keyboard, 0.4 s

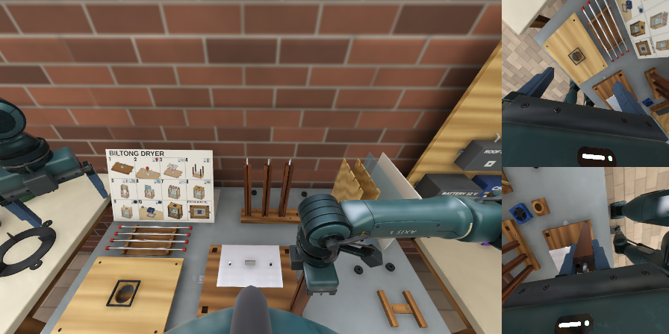R 127 454 172, 11 99 -1, -2 0 -100, 26. L -388 340 276, 0 100 0, 77 0 63, 110. Base. Head 0 40. Camera 712, 0 64 77, 100 0 0

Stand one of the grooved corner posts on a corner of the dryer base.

R> f3 x13
